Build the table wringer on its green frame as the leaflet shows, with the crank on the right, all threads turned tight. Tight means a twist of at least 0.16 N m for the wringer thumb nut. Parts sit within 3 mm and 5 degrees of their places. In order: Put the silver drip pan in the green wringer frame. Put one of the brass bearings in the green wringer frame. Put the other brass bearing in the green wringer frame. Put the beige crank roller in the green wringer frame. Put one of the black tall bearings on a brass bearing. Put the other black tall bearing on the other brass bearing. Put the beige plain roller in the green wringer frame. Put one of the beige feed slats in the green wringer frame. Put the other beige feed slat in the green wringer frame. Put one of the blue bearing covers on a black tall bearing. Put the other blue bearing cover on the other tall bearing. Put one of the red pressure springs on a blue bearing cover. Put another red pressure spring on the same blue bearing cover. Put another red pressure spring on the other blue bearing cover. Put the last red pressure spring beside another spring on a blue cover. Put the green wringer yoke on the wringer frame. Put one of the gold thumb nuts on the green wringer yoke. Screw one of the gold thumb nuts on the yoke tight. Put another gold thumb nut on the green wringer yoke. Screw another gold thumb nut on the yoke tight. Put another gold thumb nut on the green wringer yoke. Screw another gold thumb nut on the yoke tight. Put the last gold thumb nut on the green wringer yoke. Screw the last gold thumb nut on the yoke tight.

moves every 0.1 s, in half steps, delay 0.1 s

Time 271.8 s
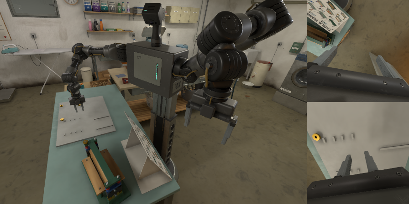C531 R353686509500600500585500553037e361575553 L543581338500600500579500439110e588502382

R437530619501486502500
R437530617501486502500
R435530619501486502500
R437532619500486500500
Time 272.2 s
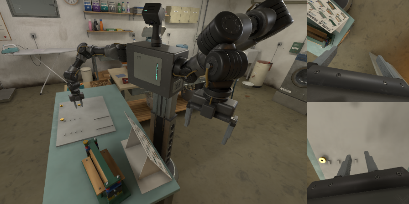C531 R342691529500600500580500559037e366576564 L543581338500600500579500439110e588502382

R437530612500486500500
R442528605501488502500e504528499
R454522585501490502500
R470514561501494502500
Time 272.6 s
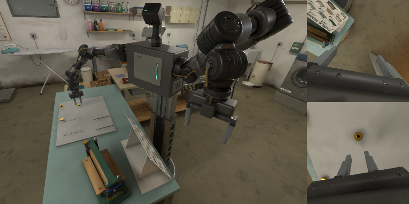C531 R329698554500600500574500567037e367579565 L543581338500600500579500439110e588502382

R484506530
R495502510500498500500
hold
hold
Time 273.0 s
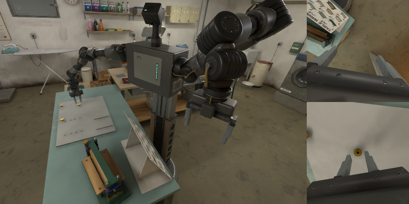C531 R325700562500600500572500570037e367582564 L543581338500600500579500439110e588502382

hold
hold
R500518500
R500536500
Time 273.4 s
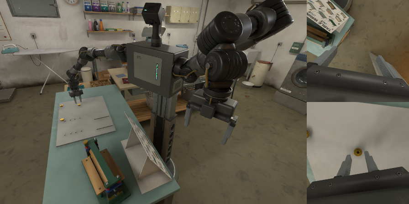C531 R325700562500600500572500570037e367582564 L543581338500600500579500439110e588502382

R502544499
R500534500
R500520500
hold
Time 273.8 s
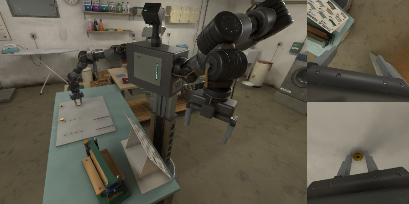C531 R325708562500600500571500570037e366588560 L543581338500600500579500439110e588502382

hold
R500498500501500502475
hold
R500500500
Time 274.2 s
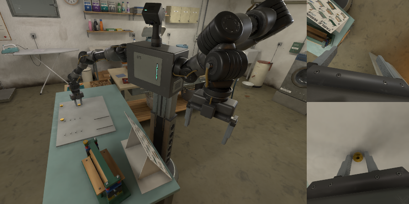C531 R325708562500600500572500570035e366589559 L543581338500600500579500439110e588502382

hold
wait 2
R503476495
R509454487499498498500
R515442466500482500500
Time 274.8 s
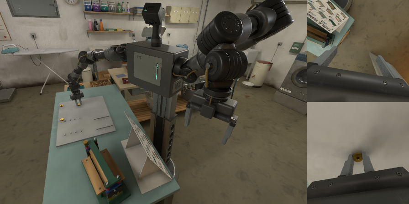C531 R325708562500600500572500570025e366588560 L543581338500600500579500439110e588502382

R527450444500462500500
R539460413500442500500
R549466391499432498500
R554470380499426498500
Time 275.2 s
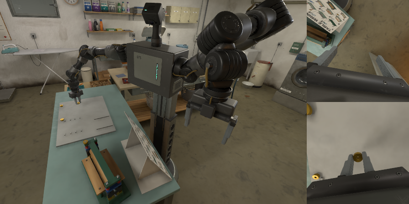C531 R328698554499600500559500581025e367579566 L543581338500600500579500439110e588502382

R555470377499426498500
R557470377500424500500e480490462
R557470377500424500500
R556468379500424500500
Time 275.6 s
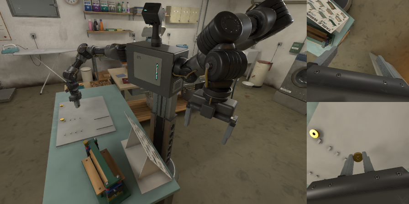C531 R339692531500600500513500599025e365576562 L543581338500600500579500439110e588502382

R558468378499424498500
R555468377499426498500
R557470377499424498500
R555470377500424500500
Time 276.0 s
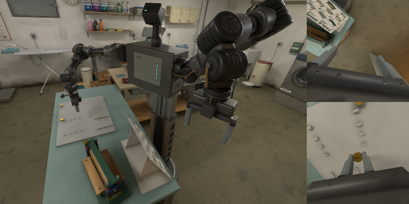C531 R351685504500600500456500590025e360575550 L543581338500600500579500439110e588502382

R556470379500426500500e481486389
R555468377500426500500e487484385
R556468379500426500500e494486383
R558470378500424500500e502488380
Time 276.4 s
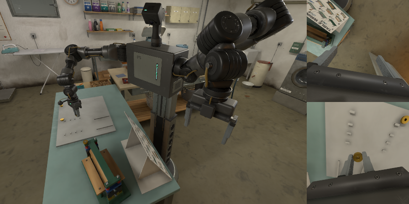C531 R360680483500600500421500561025e357573529 L543581338500600500579500439110e588502382

R556468379500426500500e510484374
R556470379500426500500e519478373
R556468379500424500500
R557468377500424500500
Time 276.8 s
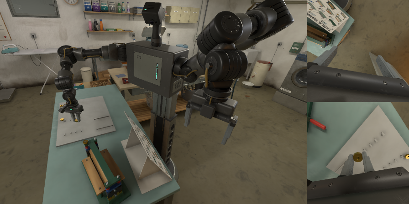C531 R371674459500600500401500514025e358570505 L543581338500600500579500439110e588502382

R558468378500424500500
R556468379500426500500
R555468377499424498500
R556470379500424500500
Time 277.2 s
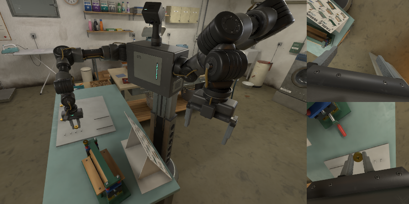C531 R384667432500600500410500457025e366566481 L543581338500600500579500439110e588502382

R556470379498424501500
R554474382498426501500
R550480389498432501500
R540486411498446501500
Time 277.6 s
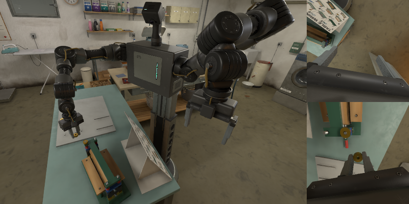C531 R394661408500600500442500418025e380562460 L543581338500600500579500439110e588502382

R527492438498462501500
R512496469500480500500
hold
R499500502500498500500
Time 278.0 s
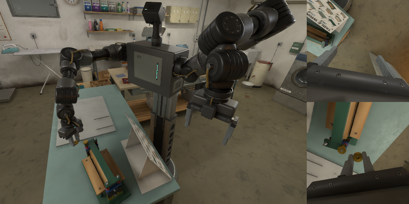C531 R401659394500600500468500405025e392561448 L543582338500600500579500439110e588502382

hold
hold
B500500504
B500500514
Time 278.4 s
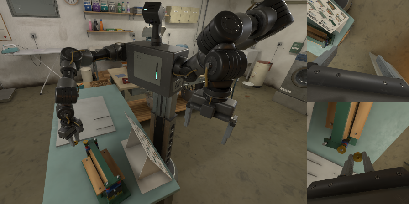C531 R400659394500600500469500405025e393561448 L543581338500600500579500439110e588502382

B500500530
R504498499 L504500501 B500500546
L509500502 B500500559
R508498498 B500500568
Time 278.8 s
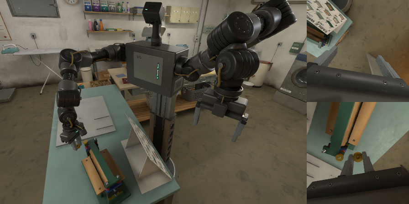C531 R406660388500600500474500403025e396561440 L551581340501600500582500443110e596502388

B500500574
L502500501 B500500574
B500500572
B500500565
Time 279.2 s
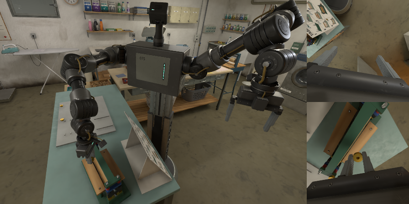C531 R431659369500600500494500400025e411561417 L583582351500600500592500461110e617502407

B500500556
B500500541
L496500499 B500500526
R494500500 L493498498
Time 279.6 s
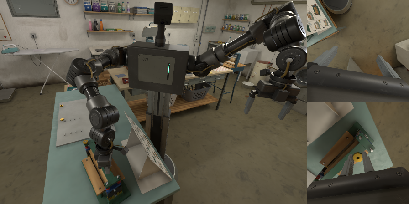C531 R456659356499600500513500401025e426561401 L610582367500600500598500479110e631502426

R492500500 L491498497
L493498498
hold
hold
